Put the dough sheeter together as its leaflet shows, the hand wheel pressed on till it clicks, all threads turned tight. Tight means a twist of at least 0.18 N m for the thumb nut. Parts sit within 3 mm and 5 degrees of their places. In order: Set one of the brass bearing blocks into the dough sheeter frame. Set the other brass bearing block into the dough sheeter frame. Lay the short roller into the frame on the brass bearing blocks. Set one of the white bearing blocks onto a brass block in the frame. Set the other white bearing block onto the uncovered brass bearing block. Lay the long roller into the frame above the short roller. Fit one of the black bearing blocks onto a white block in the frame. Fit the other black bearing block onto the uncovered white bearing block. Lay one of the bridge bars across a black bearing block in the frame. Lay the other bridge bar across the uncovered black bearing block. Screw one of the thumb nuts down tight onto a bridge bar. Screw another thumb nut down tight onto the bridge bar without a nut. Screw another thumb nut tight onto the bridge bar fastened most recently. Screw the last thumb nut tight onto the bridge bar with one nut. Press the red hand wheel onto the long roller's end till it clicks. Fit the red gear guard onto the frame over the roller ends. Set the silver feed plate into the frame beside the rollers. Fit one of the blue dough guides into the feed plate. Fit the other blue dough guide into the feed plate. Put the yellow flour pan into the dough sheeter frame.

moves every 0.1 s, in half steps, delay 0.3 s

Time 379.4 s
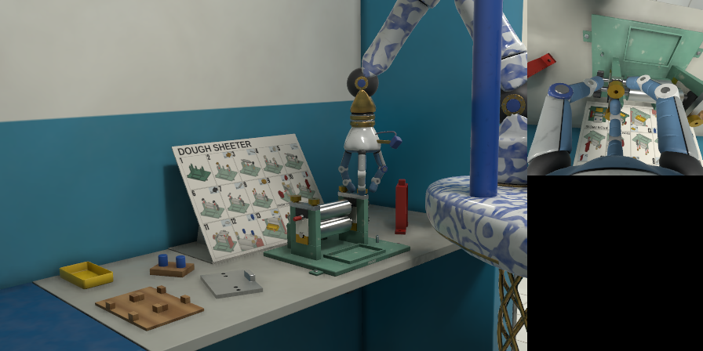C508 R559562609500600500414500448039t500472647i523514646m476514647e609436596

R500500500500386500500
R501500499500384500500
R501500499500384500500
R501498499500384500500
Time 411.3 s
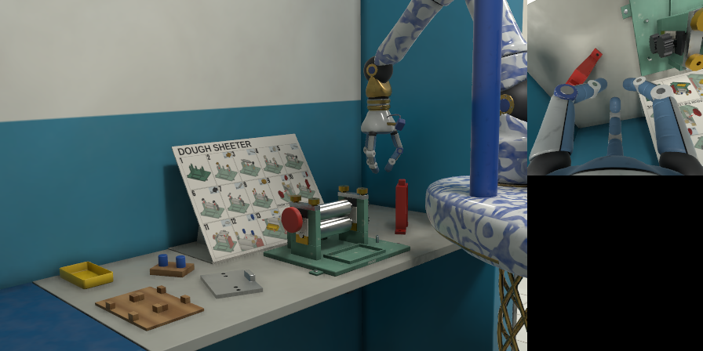C508 R581554645501600499401501516028t500478647i519511647m481511647e621435604

R520514520
R507506507
hold
hold
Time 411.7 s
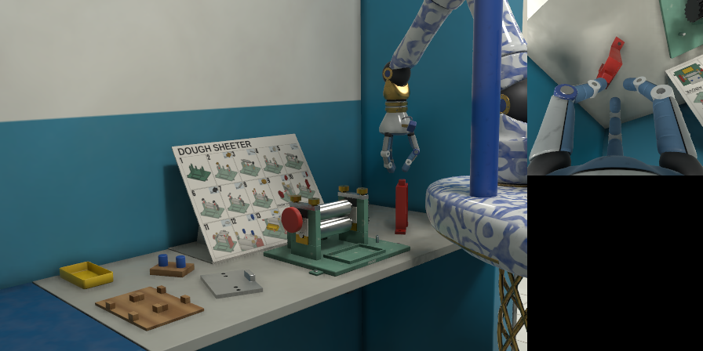C508 R591557655501600499405501530028t500478647i519511647m481511647e624436609

hold
hold
Rt500494500i497498501m504498501
hold
Rt500494500i497498501
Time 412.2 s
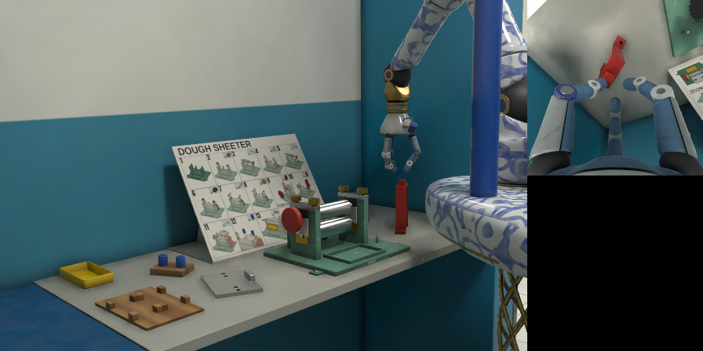C508 R591557655501600499405501530028t500478647i519511647m481511647e624436609

Rt500493500i495497499m505497499
Ri495497499m505497499
hold
hold
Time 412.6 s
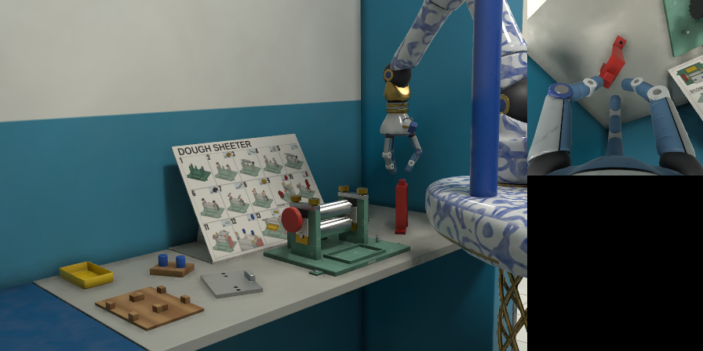C508 R591557655501600499405501530028t500470647i516509648m485509648e624436609

hold
hold
R500516500
R501534499
R501538499
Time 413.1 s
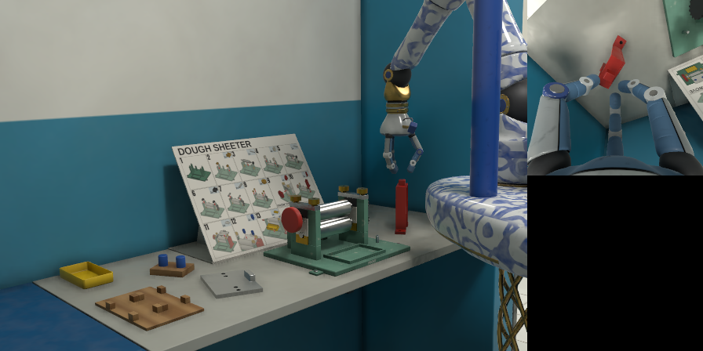C508 R591557655501600499405501530024t500466647i512507647m489507647e623436609

R500530500
R500516500
hold
hold
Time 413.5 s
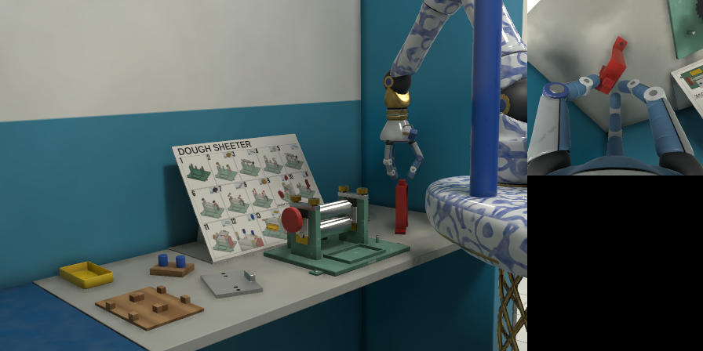C508 R591563655501600499405501530024t500466647i512507647m489507647e621439613

hold
Rt500504502i496498500m504498500
hold
Rt500504502i496498500m504498500
Rt500507501i497498500m502498500
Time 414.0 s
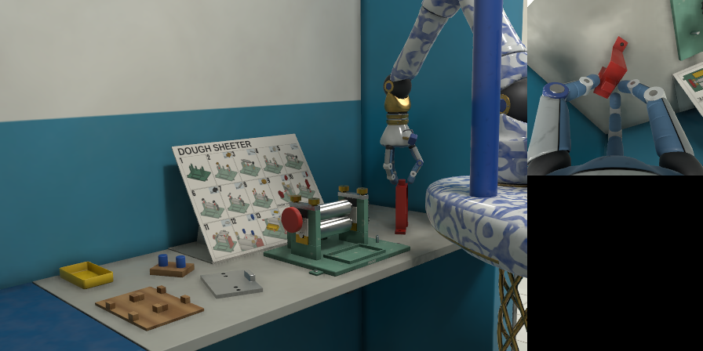C508 R591565655501600499405501530024t500466647i512507647m489507647e621439613

Rt500508500
Rt500509499
Rt500511497i499498499m501499499
Ri498497498m502497498
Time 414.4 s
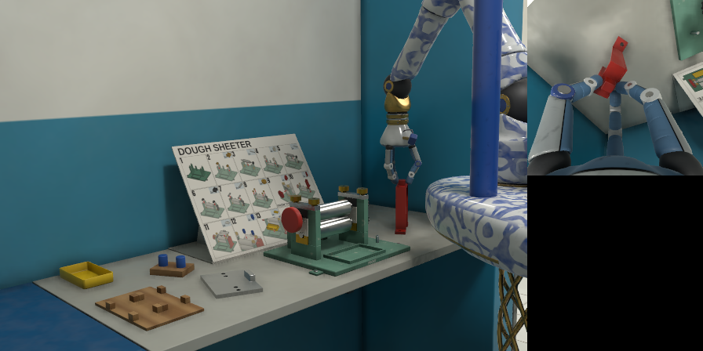C508 R591565655501600499405501530014t500473649i508505647m492505647e621439613

Ri499496498m503495497
Ri499493498m503493497
Ri499492497m504491496
Ri498491497m504490496
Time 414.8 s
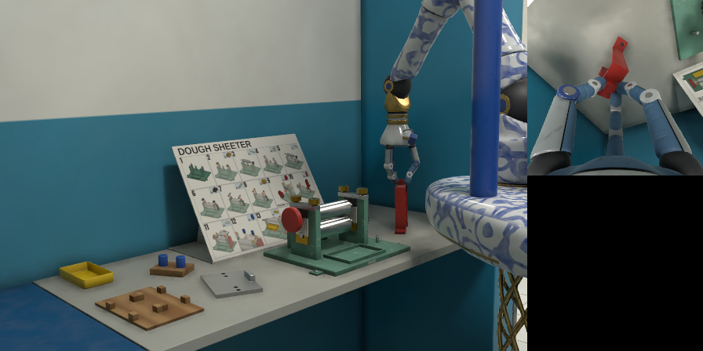C508 R591565655501600499405501530013t500476649i507506647m492506647e621439613

R499494499500502500500
R496468496500508500500
R493440490500516500500
R483436477500540500500
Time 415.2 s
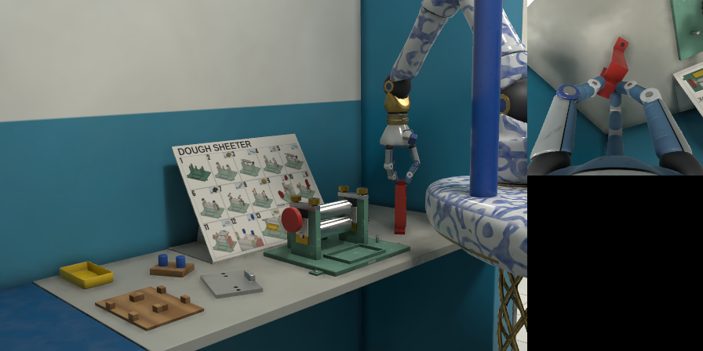C508 R591565655501600499405501530012t500475650i508504647m493504646e621439613

R473450465499564499500
R464462459497574497500
R463462458497578497500
R466462458497578500500
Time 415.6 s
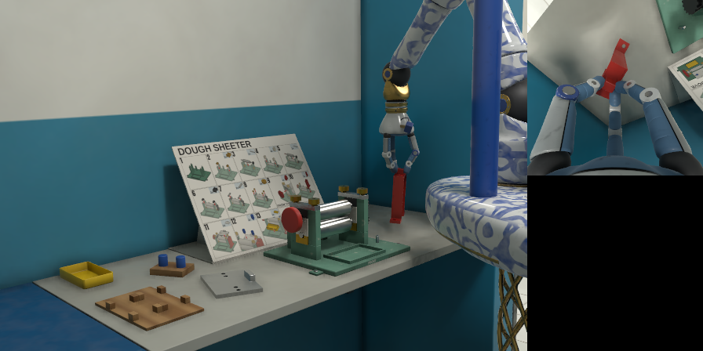C508 R589554652501600500413501549012t500474650i508503647m494504646e623435604

R466462458497578500500
R466464458497576500500
R466464458496578499500
R466462458497578500500
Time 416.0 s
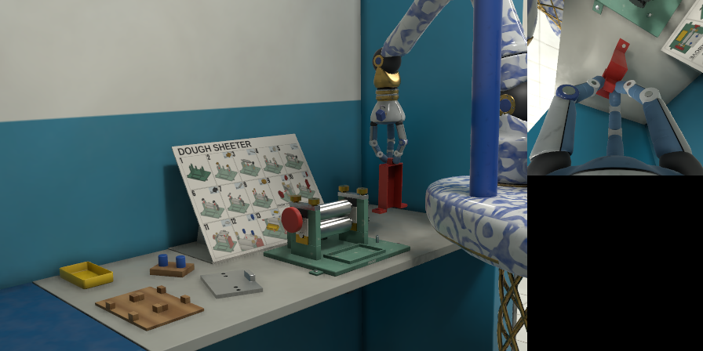C508 R580545642501600497458503591012t500474650i508503647m494504646e623432596

R466462458497578500500
R466462458496578501500
R466464458496578501500
R467464459496578501500
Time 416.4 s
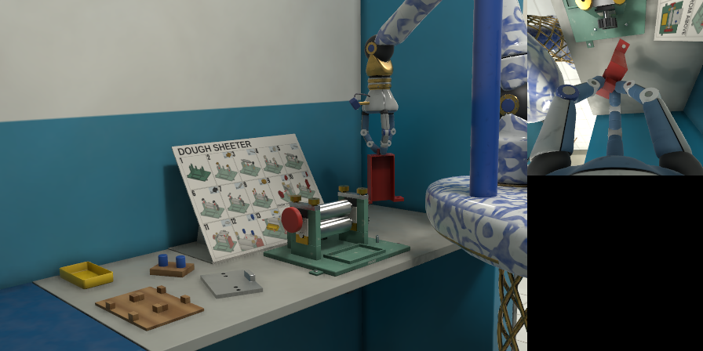C508 R574539634500600496505504600012t500474650i508503647m494504646e624431590

R469468461496572501500
R474482469499556501500
R483500480499540501500
R491508489499520501500
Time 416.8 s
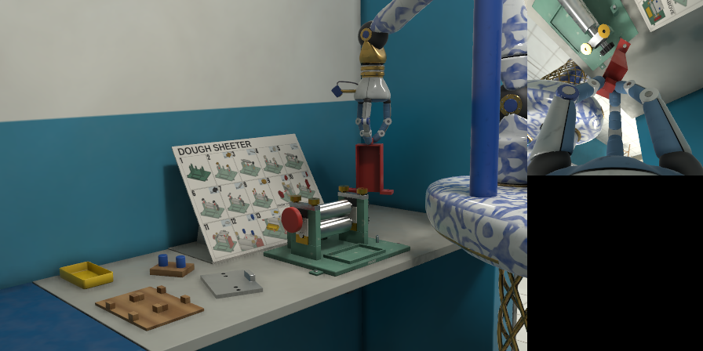C508 R566531624496600494561507579012t500474650i508503647m494504646e626430586

hold
hold
R501498501500500500500
hold
